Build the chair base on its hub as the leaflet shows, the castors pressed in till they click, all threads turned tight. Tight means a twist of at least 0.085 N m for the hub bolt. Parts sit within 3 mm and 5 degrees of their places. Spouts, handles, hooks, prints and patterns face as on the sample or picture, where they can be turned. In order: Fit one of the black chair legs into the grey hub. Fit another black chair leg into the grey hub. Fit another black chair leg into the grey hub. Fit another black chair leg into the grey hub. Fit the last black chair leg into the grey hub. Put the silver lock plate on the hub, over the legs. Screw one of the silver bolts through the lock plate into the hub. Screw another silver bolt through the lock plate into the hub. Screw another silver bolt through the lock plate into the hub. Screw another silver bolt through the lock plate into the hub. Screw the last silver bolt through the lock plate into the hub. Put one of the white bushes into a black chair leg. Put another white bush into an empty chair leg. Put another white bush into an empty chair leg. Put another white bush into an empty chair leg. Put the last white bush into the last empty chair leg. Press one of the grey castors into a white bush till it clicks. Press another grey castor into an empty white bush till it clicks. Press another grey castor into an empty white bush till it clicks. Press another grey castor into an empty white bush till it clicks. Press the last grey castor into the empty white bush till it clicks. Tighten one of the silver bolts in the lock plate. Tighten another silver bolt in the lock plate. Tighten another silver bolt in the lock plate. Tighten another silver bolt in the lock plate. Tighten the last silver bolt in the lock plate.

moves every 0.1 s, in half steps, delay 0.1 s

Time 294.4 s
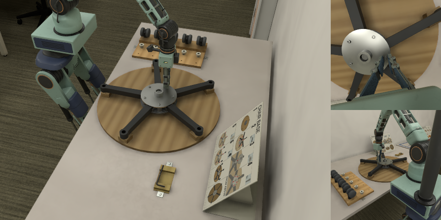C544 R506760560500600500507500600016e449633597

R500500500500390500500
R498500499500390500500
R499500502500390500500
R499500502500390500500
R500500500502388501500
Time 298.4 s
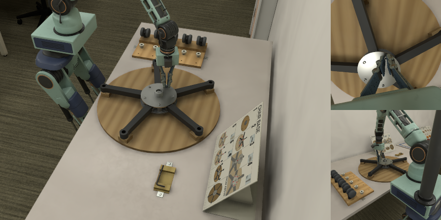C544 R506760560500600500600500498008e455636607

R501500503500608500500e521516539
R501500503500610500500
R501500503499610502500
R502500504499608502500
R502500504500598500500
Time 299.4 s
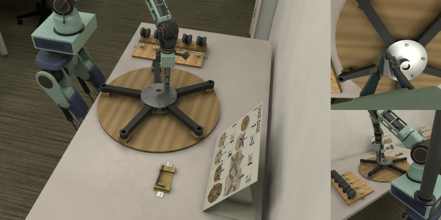C544 R506760560500600500501500400016e463643621

R500500500500464500500
R500500500500430500500
R499500497500406500500
R499500497500394500500
R500500500500392500500
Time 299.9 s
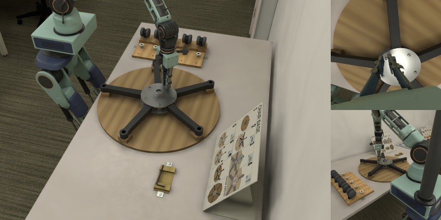C544 R506760560500600500554500416016e461641617

R500498500501390498500
R500500500500388500500
R501500498500388500500
R500500500500390500500
R500500500501392498500
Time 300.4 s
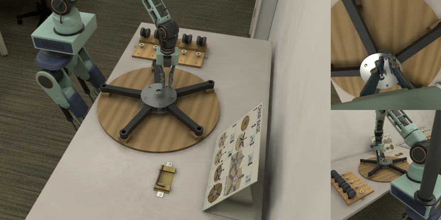C544 R506760560500600500600500505016e456636609

R500500500500390500500
R498500499500388500500
R500500500500388500500
R498500499502390501500e486498473
R500500500502392501500
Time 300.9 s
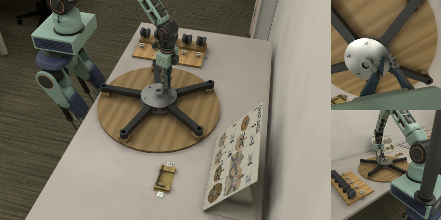C544 R506760560500600500545500589016e451634600

R500500500500390500500
R500500500501390498500
R500500500500390500500
R500500500500390500500
R500500500500390500500
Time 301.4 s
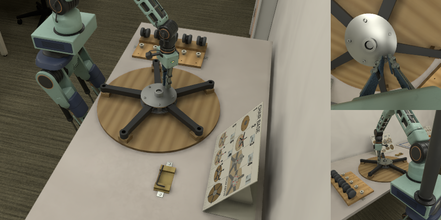C544 R506760560500600500446500584016e446633592

R498502499500390500500
R500502500502390501500
R500500500502390501500
R500498500501392498500
R500500500501400498500
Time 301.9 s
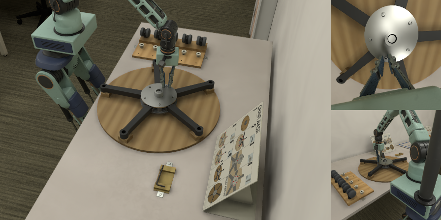C544 R506760560500600500400500495016e441635583

R500500500500416500500
R500500500500450500500
R500500500
hold
R500500500500500500484
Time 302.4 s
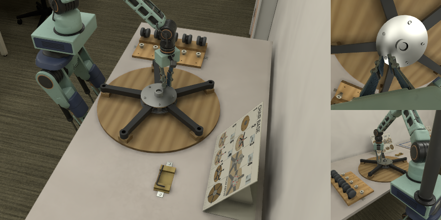C544 R506760560500600500415500447016e438636577

R500500500
hold
hold
hold
hold
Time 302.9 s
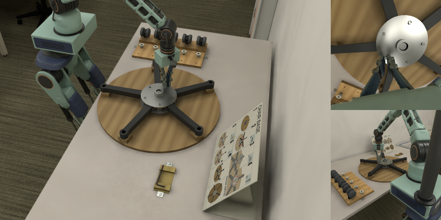C544 R506760560500600500415500447008e438636577

hold
hold
R500500500500536500500
R500500500500572500500
R500500500500594500500
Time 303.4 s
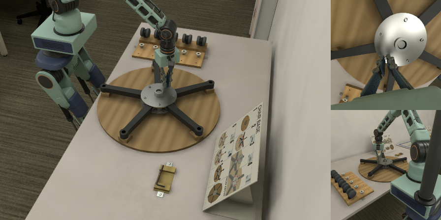C544 R506760560500600500407500464008e439636578

R500500500500604500500
R500500500500610500500
R500500500499610502500
R500500500499610502500
R500500500499610502500
